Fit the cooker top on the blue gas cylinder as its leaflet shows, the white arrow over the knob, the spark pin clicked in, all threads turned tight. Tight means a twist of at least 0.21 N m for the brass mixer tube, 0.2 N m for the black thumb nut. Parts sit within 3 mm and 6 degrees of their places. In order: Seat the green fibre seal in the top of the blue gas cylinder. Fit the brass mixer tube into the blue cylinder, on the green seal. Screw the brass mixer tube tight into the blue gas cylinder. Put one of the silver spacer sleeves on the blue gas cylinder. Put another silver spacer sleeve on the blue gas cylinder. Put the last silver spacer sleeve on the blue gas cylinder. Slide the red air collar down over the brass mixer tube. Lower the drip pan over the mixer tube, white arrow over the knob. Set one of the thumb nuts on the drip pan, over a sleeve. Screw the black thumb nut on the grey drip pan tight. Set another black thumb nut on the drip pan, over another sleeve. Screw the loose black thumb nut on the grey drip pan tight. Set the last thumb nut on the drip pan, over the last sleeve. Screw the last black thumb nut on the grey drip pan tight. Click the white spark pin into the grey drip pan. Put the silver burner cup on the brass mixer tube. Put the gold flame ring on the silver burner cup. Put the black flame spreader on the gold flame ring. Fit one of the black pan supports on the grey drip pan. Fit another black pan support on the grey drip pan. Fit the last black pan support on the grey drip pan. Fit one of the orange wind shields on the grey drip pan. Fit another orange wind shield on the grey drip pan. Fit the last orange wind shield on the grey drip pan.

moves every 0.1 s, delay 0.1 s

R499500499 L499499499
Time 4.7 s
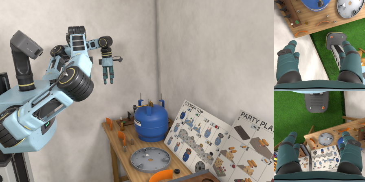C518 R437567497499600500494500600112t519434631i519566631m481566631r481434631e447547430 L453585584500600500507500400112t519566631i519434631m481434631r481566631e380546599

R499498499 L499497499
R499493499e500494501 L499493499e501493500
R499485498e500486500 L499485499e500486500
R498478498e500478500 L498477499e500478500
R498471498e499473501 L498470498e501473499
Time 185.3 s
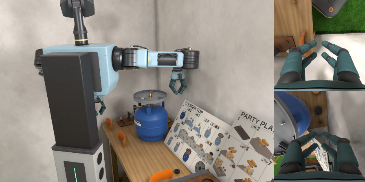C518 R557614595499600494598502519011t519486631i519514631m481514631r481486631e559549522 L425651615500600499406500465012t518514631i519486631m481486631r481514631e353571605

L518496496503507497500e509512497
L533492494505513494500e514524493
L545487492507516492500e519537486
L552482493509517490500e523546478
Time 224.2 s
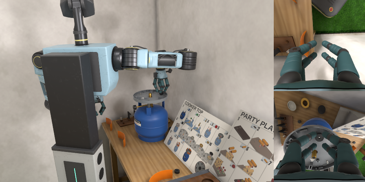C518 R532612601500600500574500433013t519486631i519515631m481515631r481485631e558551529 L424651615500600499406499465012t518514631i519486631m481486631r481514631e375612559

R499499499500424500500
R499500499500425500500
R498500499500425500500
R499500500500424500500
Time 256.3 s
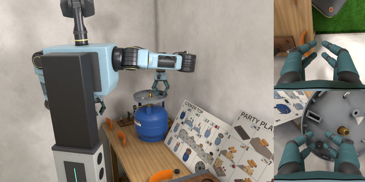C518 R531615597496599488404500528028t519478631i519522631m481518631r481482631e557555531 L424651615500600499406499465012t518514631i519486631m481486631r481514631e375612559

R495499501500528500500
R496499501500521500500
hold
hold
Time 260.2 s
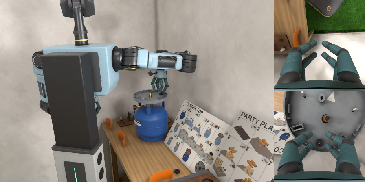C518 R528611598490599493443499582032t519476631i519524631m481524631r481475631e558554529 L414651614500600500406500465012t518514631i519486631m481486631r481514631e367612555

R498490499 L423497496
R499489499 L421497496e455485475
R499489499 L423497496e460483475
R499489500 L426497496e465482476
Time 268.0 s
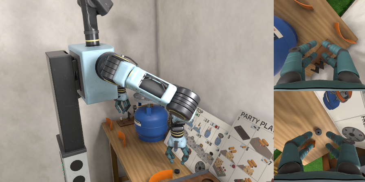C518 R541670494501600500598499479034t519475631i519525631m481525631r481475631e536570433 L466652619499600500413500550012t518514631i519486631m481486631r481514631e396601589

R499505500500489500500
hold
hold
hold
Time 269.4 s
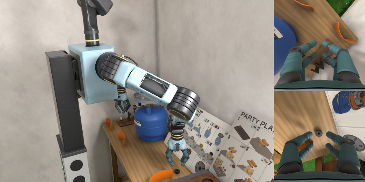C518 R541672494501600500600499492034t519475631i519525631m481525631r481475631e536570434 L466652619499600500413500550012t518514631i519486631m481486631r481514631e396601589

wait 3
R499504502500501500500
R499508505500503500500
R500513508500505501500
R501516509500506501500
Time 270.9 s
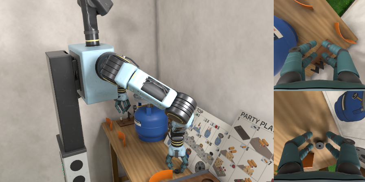C518 R541684499500600500598501483034t519475631i519525631m481525631r481475631e535578442 L466652619499600500413500550012t518514631i519486631m481486631r481514631e396601589

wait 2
Rm500492502r500508502
Rm500482495r500518495
Rm500482495r500518495
Rm500482494r500518494
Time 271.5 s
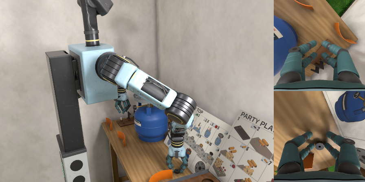C518 R541684499500600501599500483034t519475631i519525631m481520632r481480631e535578442 L466652619499600500413500550012t518514631i519486631m481486631r481514631e396601589

Rm500482493r500518493
hold
hold
Rr500517493
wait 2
R499496499
R499491499
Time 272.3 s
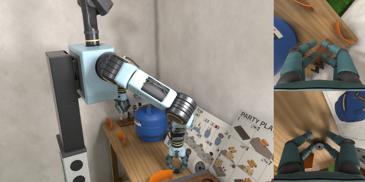C518 R541684499500600501598500483034t519475631i519525631m481518631r481482631e535578442 L466652619499600500413500550012t518514631i519486631m481486631r481514631e396601589

R500481499
R500471500
R499457501
R499445502
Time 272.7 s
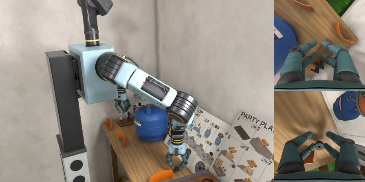C518 R541678499500600501598500483034t519475631i519525631m481518631r481482631e536574438 L466652619499600500413500550012t518514631i519486631m481486631r481514631e396601589

R497434506
R495427512
R491425521499500500500
R488427529e513476511
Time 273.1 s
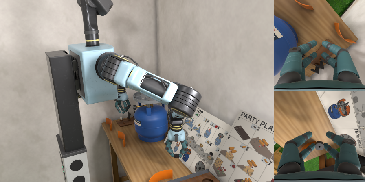C518 R541659501500600501598500483034t519475631i519525631m481518631r481482630e538567433 L466652619499600500413500550012t518514631i519486631m481486631r481514631e396601589

R485432539
R482438548
R479445556
R476452561
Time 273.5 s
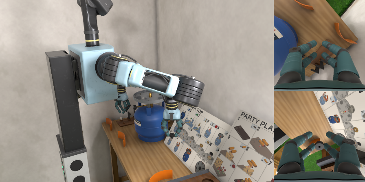C518 R536637512500600500598500482034t519475631i519525631m481518631r481482630e542560439 L466652619499600500413499550012t518514631i519486631m481486631r481514631e396601589

R475457565500496500500
R474461566500492500500
R474463567500486500500
R473464568501482500500
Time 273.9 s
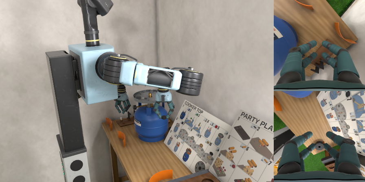C518 R527620535500600500599500488034t519475631i519525631m481518631r481482630e546557465 L466652619499600500413499550012t518514631i519486631m481486631r481514631e396601589

R474464568501479500500
R474465567501477500500
R474468566501477500500
R475473564501478500500
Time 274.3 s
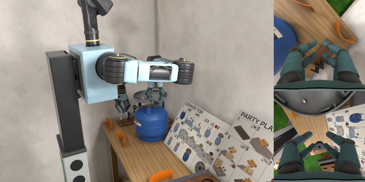C518 R518609558500600499599500511034t519475631i519525631m481518631r481482630e541552488 L466652619499600500413499550012t518514631i519486631m481486631r481514631e396601589

R478484557501482500500
R482494547501486500500
R487505532501491500500
R493511518501494500500
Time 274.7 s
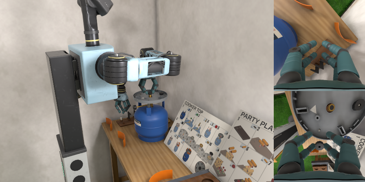C518 R510604576500600499595501531034t519475631i519525631m481518631r481482630e531549504 L466652620499600500413500550012t518514631i519486631m481486631r481514631e396601589

R498511507
hold
R500502500
hold
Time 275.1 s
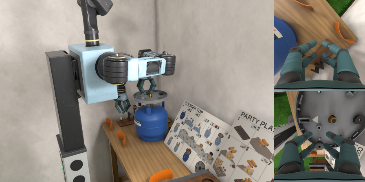C518 R509607580500600499594501534034t519475631i519525631m481518631r481482630e529551506 L466652619499600500413500550012t518514631i519486631m481486631r481514631e396601589

R499500499501500500500
hold
hold
hold
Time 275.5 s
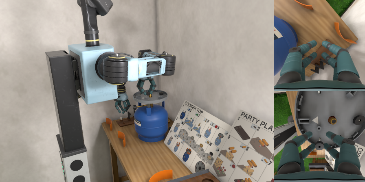C518 R509607580500600500594500534034t519475631i519525631m481518631r481482630e529551506 L466652620499600500413500550012t518514631i519486631m481486631r481514631e396601589

hold
R500499499
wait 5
R499499498
R499499497
hold
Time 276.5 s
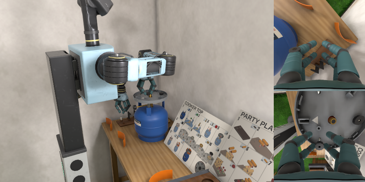C518 R509607580500600500594500534034t519475631i519525631m481518631r481482630e529551506 L466652619499600500413500550012t518514631i519486631m481486631r481514631e396601589

hold
hold
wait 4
R500504498
R500508498
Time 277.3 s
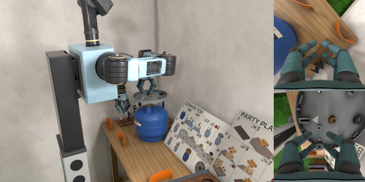C518 R509607580500600500594500534034t519475631i519525631m481518631r481482630e529551506 L466652619499600500413500550012t518514631i519486631m481486631r481514631e396601589

R500513498
R500514498501500499500
R500513498
R500511497
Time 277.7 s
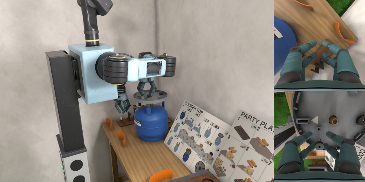C518 R509611580500600500594500534034t519475631i519525631m481518631r481482630e529552506 L466652619499600500413500550012t518514631i519486631m481486631r481514631e396601589

R500508498
R500505498
hold
R499501499
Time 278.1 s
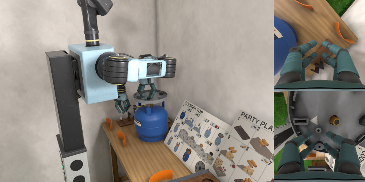C518 R509614579500600501594499534034t519475631i519525631m481518631r481482630e529554505 L466652619499600500413500550012t518514631i519486631m481486631r481514631e396601589

hold
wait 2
R499503498
R499506498
R500506498
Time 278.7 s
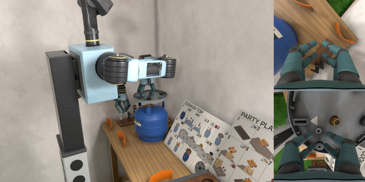C518 R509614579500600501594499534034t519475631i519525631m481518631r481482630e529554505 L466652619499600500413500550012t518514631i519486631m481486631r481514631e396601589

hold
hold
Rm500503500r500496500
Rm500509500r500491500
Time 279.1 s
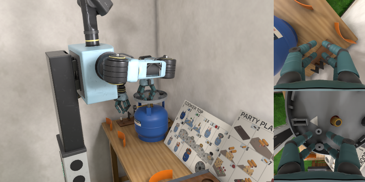C518 R509615579500600501594499534034t519475631i519525631m481518631r481482630e529554505 L466652619499600500413500550012t518514631i519486631m481486631r481514631e396601589

Rm500511499r500489499
Rm500510499
Rm500501500r500499500
Rm500496501r500504501
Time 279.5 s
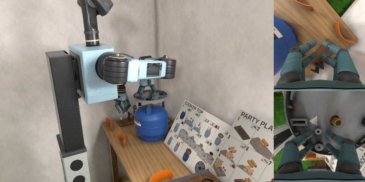C518 R509616579500600501594499534034t519475631i519525631m481527630r481473630e529555505 L466652619499600500413500550012t518514631i519486631m481486631r481514631e396601589

hold
Rm500496501r500504501
Rm500498500
hold
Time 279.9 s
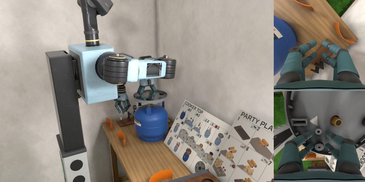C518 R509616579500600501594499534034t519475631i519525631m481524631r481476631e529555505 L466652619499600500413500550012t518514631i519486631m481486631r481514631e396601589

hold
R499496499t500502500i500498500
R499493499r500499500
R499489499
R499488497
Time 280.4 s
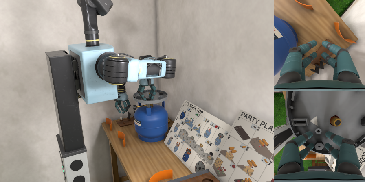C518 R509614579500600501594499534030t519477631i519523631m481523631r481477631e529554505 L466652619499600500413500550012t518514631i519486631m481486631r481514631e396601589

R501490493
R503493488
R504496486
R504498487499500500500
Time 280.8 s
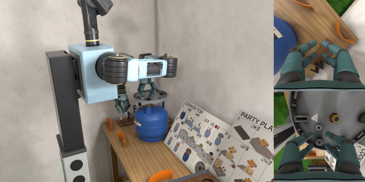C518 R510612577500600501594499534030t519477631i519523631m481523631r481477631e532553503 L466652619499600500413500550012t518514631i519486631m481486631r481514631e396601589

R503499491
R501499495
hold
hold
hold
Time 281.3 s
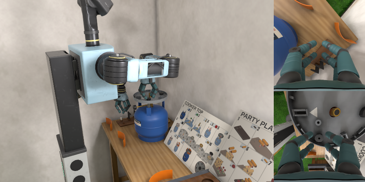C518 R511611575500600500594500534030t519477631i519523631m481523631r481477631e533553502 L466652620499600500413500550012t518514631i519486631m481486631r481514631e396601589

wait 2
R499500498500482500500t500505500i500495500m500495500r500505500
R499500499500463500500
R499501499500448500500t500505500i500495500r500505500
R500501499500443500500t500505500i500495500m500495500r500505500
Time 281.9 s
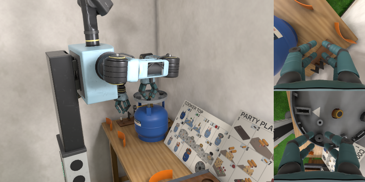C518 R511611575500600500587500549024t519480631i519520631m481520631r481479631e533552502 L466652619499600500413500550012t518514631i519486631m481486631r481514631e396601589

R500504498500442500500t500503499i500495499m500496499r500504499
R500506498500442500500t500511496i500483494m500483494r500517494
R499507498500442500500t500504499i500494498m500495498r500506498
R499507499500445500500t500509497i500487495m500487495r500513495
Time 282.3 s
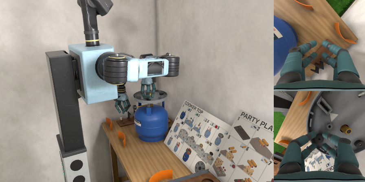C518 R511613575500600500532500595005t519489629i519509629m481510629r481490629e533552502 L466652619499600500413500550012t518514631i519486631m481486631r481514631e396601589

R499504499500460500500t500495502i500507503m500507503r500494503
R500502499r500493503
hold
hold
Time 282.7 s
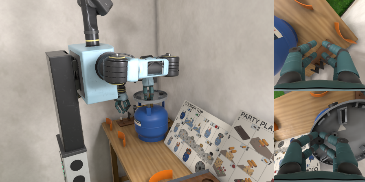C518 R511614575500600500491500600006t519488630i519510630m481511629r481489630e533552502 L466652619499600500413500550012t518514631i519486631m481486631r481514631e396601589

hold
hold
Rt500503500i500495500m500496500r500504500
R499500498
Rt500504500i500495500m500495500
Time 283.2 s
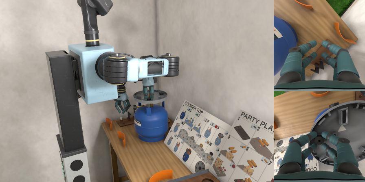C518 R511615575500600500490500599009t519487631i519512631m481513631r481487631e533552502 L466652619499600500413500550012t518514631i519486631m481486631r481514631e396601589

Rt500504500i500495500m500495500r500504500
Ri500495500m500496500r500504500
Rt500504500i500495500m500495500r500504500
Rt500504500m500495500r500504500
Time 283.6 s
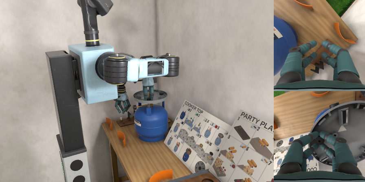C518 R511615575500600500490500599000t519492631i519507631m481508631r481492631e533552502 L466652619499600500413500550012t518514631i519486631m481486631r481514631e396601589

Rt500504500m500496500r500504500
Rt500507496i500486493m500488494r500512494
R499500498t500517491i500472483m500474484r500526485
Rt500522486i500465474m500466475r500533476
R499500498t499522486i500464473m500468476r500532476
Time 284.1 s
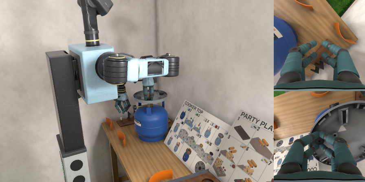C518 R511615575500600500490500599000t519495630i519506631m481503630r481496630e533552502 L466652619499600500413500550012t518514631i519486631m481486631r481514631e396601589

R499500498500513500500t499519488i500467475m500469477r500530478
R499500498500535500500t499518489i500467476m500470478
R499500498500557500500r500529479e499508499
R499500498500570500500t499520487i500464470m500466473r500533474
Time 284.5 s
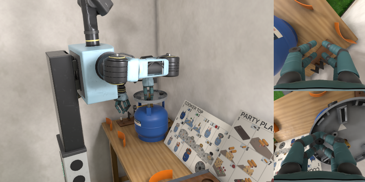C518 R511615575500600500511500599000t519498628i519505631m481503630r481497629e533552502 L466652619499600500413500550012t518514631i519486631m481486631r481514631e396601589

R499500498500574500500t499522485i500460465m500463468r500535470
R499500499500576500500t499525482i500457460m500460463r500538465
R500500499501576500500
R500500498501576500500
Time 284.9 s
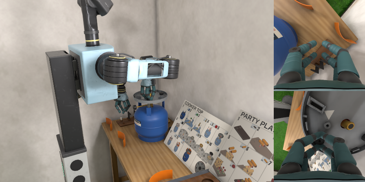C518 R511615575500600500574500567000t519499627i519505632m481503630r481498629e532554502 L466652620499600500413500550012t518514631i519486631m481486631r481514631e396601589

R500500498501575500500
R500500498500575500500t499523484
R500500498500576500500
R500500498500576500500r500537466
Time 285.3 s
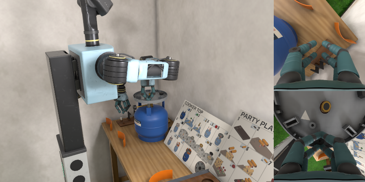C518 R510615575500600500599500488000t519499627i519506632m481504631r481498629e532556501 L466652620499600500413500550012t518514631i519486631m481486631r481514631e396601589

R500500498500576500500i500456459
R500500498500576500500
R500500497500576500500e497511501
R500500497500576499500
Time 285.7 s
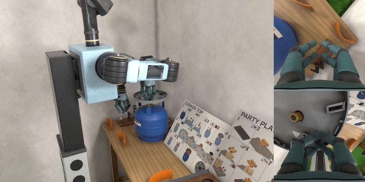C518 R511615575500600500546500411000t519499627i519506633m481504631r481498629e532558501 L466652620499600500413500550012t518514631i519486631m481486631r481514631e396601589

R500500497500575500500
R500500497500575500500
R499500497500575500500
R499500497500576500500m500458461
